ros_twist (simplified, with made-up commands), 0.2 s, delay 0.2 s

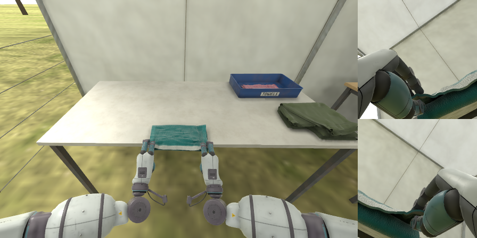R 679 -120 23, 98 -1 -20, 20 0 98, 0, tips 21 48 153, 30 69 155, 6 68 154. L 684 130 22, 98 -1 -21, -21 1 -98, 11, tips 21 -42 154, 30 -73 155, 6 -74 154. Base. Head 0 39. Camera 235 0 555, 78 0 -63, 0 -100 0

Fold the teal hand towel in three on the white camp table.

right_twist: {linear: {x: -0.021, y: -0.001, z: -0.002}, angular: {x: -0.03, y: -0.06, z: 0.00}}
right_gripper: {position: 0.010}
right_thumb: {thumb_x: 0.003, thumb_y: -0.013, thumb_z: 0.001}
right_index: {index_x: 0.001, index_y: 0.008, index_z: 0.001}
right_middle: {middle_x: 0.000, middle_y: 0.006, middle_z: 0.000}
left_twist: {linear: {x: -0.020, y: 0.002, z: -0.004}, angular: {x: 0.00, y: -0.06, z: 0.00}}
left_gripper: {position: 0.018}
left_thumb: {thumb_x: 0.000, thumb_y: 0.013, thumb_z: 0.000}
left_index: {index_x: 0.000, index_y: -0.015, index_z: 0.000}
left_middle: {middle_x: 0.000, middle_y: -0.010, middle_z: 0.001}
cmd_vel: {linear: {x: 0.000, y: 0.000}, angular: {z: 0.00}}
head: {pan: 0.00, tilt: 0.00}
